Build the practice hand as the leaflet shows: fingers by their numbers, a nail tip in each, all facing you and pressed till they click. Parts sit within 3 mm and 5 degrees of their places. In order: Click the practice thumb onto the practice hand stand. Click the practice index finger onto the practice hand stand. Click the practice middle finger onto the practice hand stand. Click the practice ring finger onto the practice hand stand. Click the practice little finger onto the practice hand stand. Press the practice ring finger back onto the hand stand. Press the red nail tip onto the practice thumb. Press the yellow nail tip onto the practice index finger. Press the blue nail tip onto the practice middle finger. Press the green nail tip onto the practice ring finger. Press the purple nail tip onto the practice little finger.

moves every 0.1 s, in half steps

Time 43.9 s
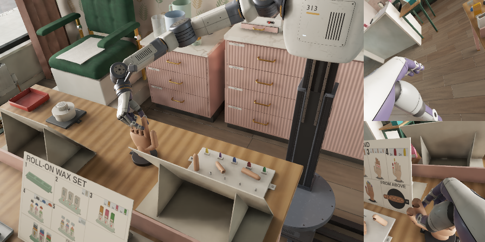C539 R450689473565570470454505412005t515533624i516560625m507545563r490543556l478542551e491640559 L627626411500600500517500599096t515512623i521394624m504394625r487393622l472396602e714591427

Rt501505499i501495499
Rt501499500i500501500
Rt501497500i500503500
Rt501495500i500504500
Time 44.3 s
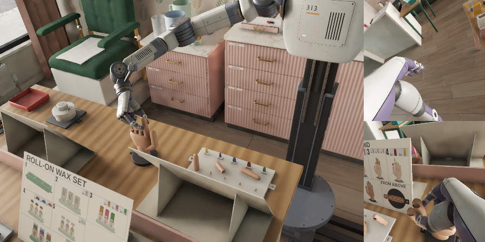C539 R450688473565570470454505412009t516530624i516563626m507545563r490543556l478542551e491640560 L627626411500600500517500599096t515512623i521394624m504394625r487393622l472396602e714591427

R501498498t501491500i500508500m500499505r500498503l501498502
Rt500494500i499507500m500499504r500499503l500499503
Rt499496500m500500506r500498506l501498506
Rm500500506r500499504l500499505
